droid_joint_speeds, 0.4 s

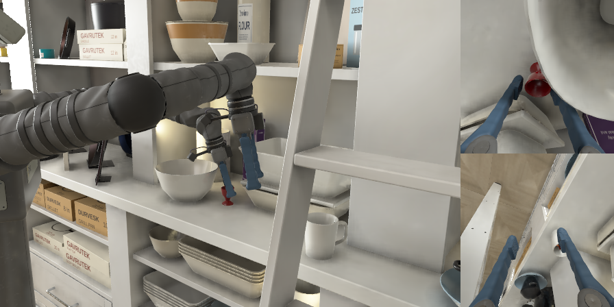R joints 111 35 -100 84 -120 111 -144, 627 -220 230, 17 -8 -98, 41 91 0, 78. L joints 98 35 -110 77 -110 73 -166, 694 230 53, 28 -5 -96, 16 99 0, 56. Camera 283 -1184 534, 27 93 -23, 96 -28 0

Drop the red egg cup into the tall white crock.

[0.00, 0.00, 0.00, 0.00, 0.00, 0.00, 0.00, 0.37, 0.04, 0.01, -0.01, 0.03, -0.01, 0.03, 0.02, 0.79]
